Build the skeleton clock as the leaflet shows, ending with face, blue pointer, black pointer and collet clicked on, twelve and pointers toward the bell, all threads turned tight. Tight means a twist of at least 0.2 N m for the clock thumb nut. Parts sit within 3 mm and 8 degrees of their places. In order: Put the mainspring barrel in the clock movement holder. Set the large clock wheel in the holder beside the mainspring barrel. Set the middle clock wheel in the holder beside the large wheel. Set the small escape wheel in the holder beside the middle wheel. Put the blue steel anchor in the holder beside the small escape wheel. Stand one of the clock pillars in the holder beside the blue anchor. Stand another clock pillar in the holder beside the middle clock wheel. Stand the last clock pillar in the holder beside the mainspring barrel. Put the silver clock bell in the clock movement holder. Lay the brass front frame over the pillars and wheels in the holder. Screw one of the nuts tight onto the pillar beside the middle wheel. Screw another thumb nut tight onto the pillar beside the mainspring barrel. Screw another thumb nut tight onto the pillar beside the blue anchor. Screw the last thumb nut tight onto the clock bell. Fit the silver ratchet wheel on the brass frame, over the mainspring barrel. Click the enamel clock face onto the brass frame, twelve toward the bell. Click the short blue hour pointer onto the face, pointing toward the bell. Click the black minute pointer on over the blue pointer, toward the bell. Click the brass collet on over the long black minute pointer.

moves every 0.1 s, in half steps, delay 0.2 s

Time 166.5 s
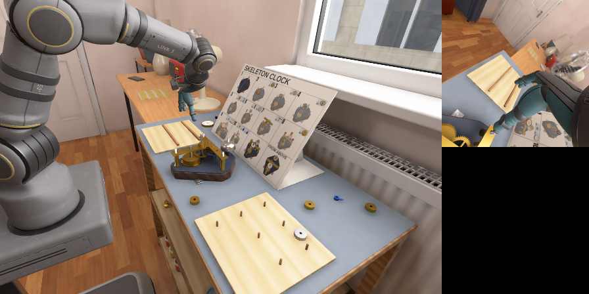C530 R473567428503600501451500587081t513490603i520588605m506590605e432499354

B500567499
B500565500
B500561500
B500556500
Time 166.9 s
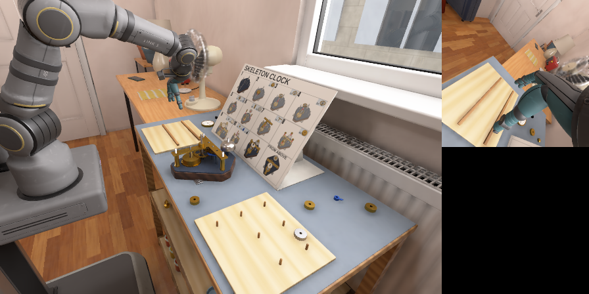C530 R459567453504600501451501587081t513490603i520588605m506590605e418499379

B500548500
B500540500
B500530500
B500520500
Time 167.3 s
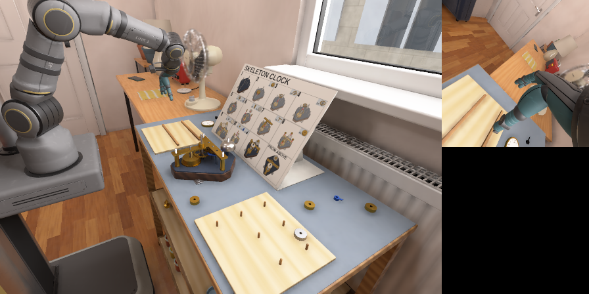C530 R447567475504600501451501587081t513490603i520588605m506590605e406499401

B500509500
hold
hold
R507494500500506500500t500509501i500496501m500496500
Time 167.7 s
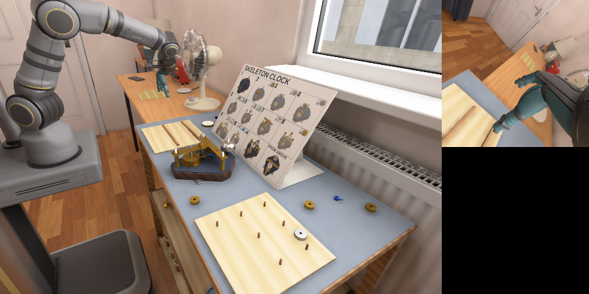C530 R442567483504600501451501587081t513490603i520588605m506590605e401499409

R514492503500512500500t500514501i500490501m500490500
R527492502500522500500t500515501i500488501m500489500
R540496504500530500500t500512500i500492499m500489500
R550500504500538500500t500512500i500493499m500488500
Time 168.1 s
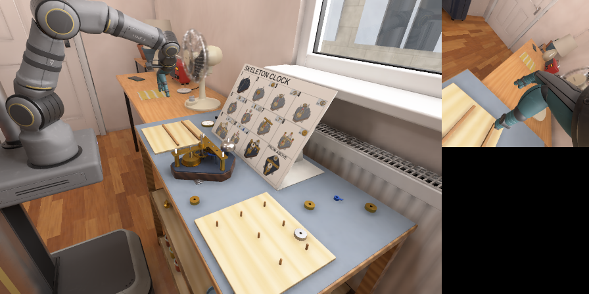C530 R443566483503600501454501589075t513497604i520584606m506586605e401499409

R555504506500544500500t500506500i500491500m500488500
R557506505501548502500t500507500i500489500m500489500
R558508506501548502500t500505500i500499500m500500499
R558510506501548502500t500501500i500500499m500498500
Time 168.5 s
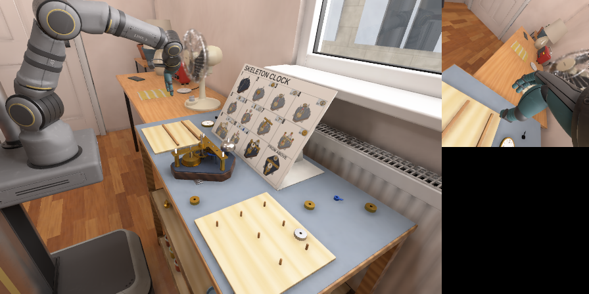C530 R451566483503600500472501596048t513511605i520572605m506571606e402500409

R560512505500548500500t500499500i500499500
R560512505500548500500t500504499i500494499m500495499
R560512505500548500500t500501500i500498500m500498500
R558514506500548500500t500502500i500499500m500499500
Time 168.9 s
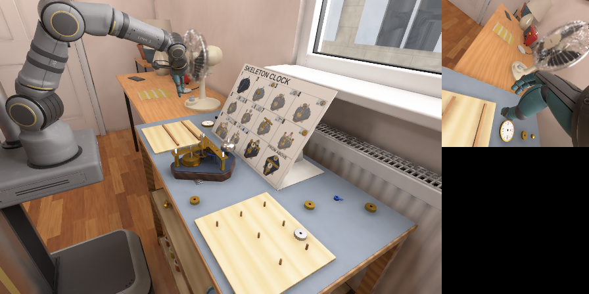C530 R460568484502600500499500600041t513513605i520568605m506567605e404501411

R560516505500548500500t500507499i500497500m500496500
R560516505502550499500t500502500i500499500m500499500
R560516505502550499500t500499500
R560518505502548499500
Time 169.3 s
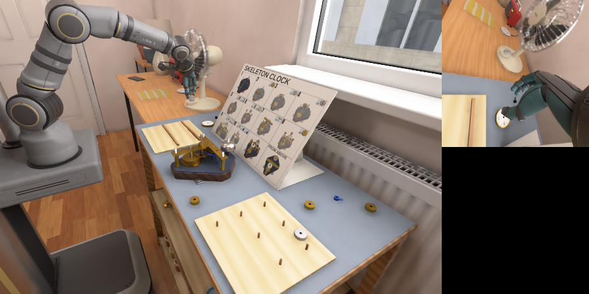C530 R470570485501600499526501596035t513516604i520564605m506564605e406502414

R558518506500548500500
R558520506500548500500
R558520506500548500500t500499500
R560524505502548499500
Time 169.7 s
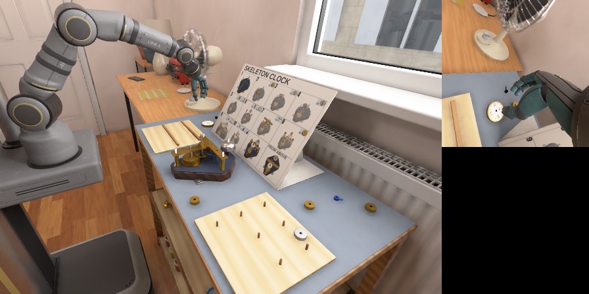C530 R480573486500600499552501585035t513516604i520564605m506563605e408504418

R560524505502548499500
R560528505500550500500
R558528506500550500500
R558532506499548498500
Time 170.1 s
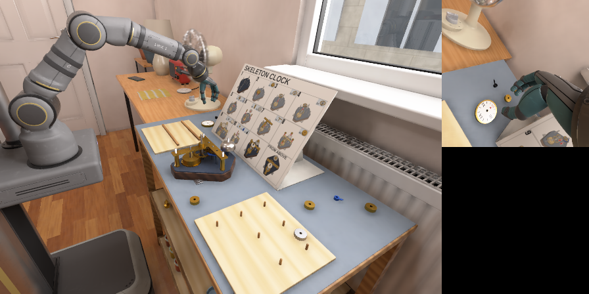C530 R489577487500600499573501568036t513515604i520564605m506564605e410509426

R557534505501548497500
R554538504501544497500
R550542504501540497500
R538546505500532500500
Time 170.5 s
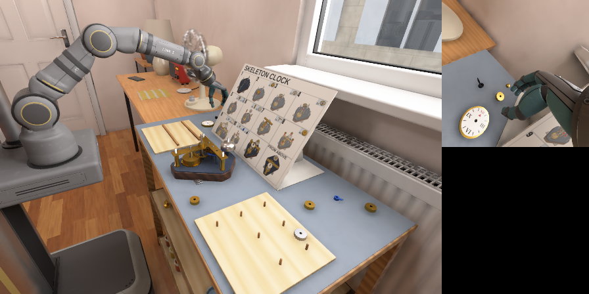C530 R499582488499600499589501545036t513515604i520564605m506564605e412516435

R527548502502524499500
R514542500
R507532500
R502522499
